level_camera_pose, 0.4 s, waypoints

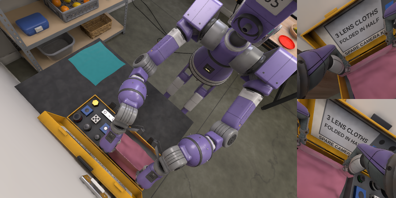R -2 752 91, 10 99 -4, -65 3 -76, 0, tips 15 43 124, 22 50 126, 7 50 127, -13 47 122. L 125 752 -16, -6 99 9, 65 -3 76, 0, tips 15 -44 124, 23 -51 126, 8 -51 128, -13 -47 122. Base. Camera 1663, 19 89 41, 98 -21 0
R500688273510599496435503424000t500500500i500500500m500500500r500500500 L531688246494599509565497576000t500500500i500500500m500500500r500500500 B500500500

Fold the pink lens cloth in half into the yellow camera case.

R503693276512599499435507424000t504530484i496479489m498488492 L535693249497599512565493576001t504469484i496521491m496514492r500499500
